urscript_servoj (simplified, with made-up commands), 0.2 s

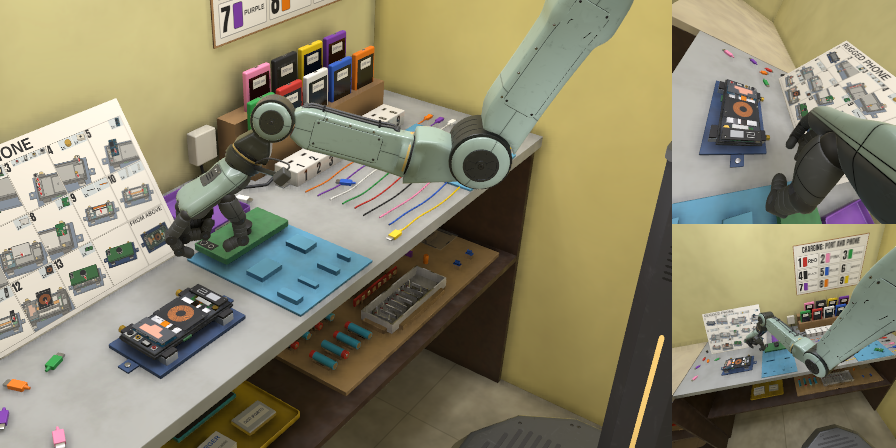R joints -30 20 84 15 -69 -24, 586 371 64, 1 1 -100, 60 80 1, 29, tips 21 23 130, 21 91 134, 8 52 90, -13 48 80. Torso joints 682. Camera -282 1248 874, 48 -70 -52, -82 -57 1
servoj([-0.5270, 0.3500, 1.4632, 0.2570, -1.2041, -0.4160])
rq_move(190)
set_thumb([0.021, 0.023, 0.130])
set_index([0.021, 0.091, 0.134])
set_middle([0.008, 0.052, 0.090])
set_ring([-0.013, 0.048, 0.080])
set_torso([0.682])

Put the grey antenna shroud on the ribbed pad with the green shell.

servoj([-0.5655, 0.3864, 1.3992, 0.2916, -1.1881, -0.4622])
rq_move(213)
set_thumb([0.022, 0.030, 0.128])
set_index([0.023, 0.082, 0.130])
set_middle([0.008, 0.052, 0.089])
